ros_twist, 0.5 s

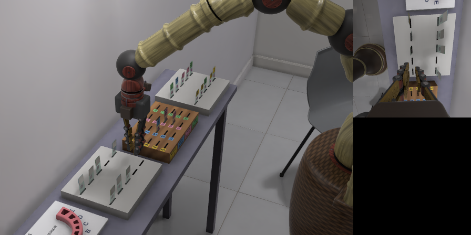R 584 376 137, 0 -1 -100, 95 30 0, 16. Base. Camera -285 1226 1083, 52 -63 -57, -76 -65 3

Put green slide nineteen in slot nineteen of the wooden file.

twist: {linear: {x: -0.024, y: 0.082, z: -0.023}, angular: {x: 0.00, y: 0.00, z: 0.00}}
gripper: {position: 0.016}
cmd_vel: {linear: {x: 0.000, y: 0.000}, angular: {z: 0.000}}
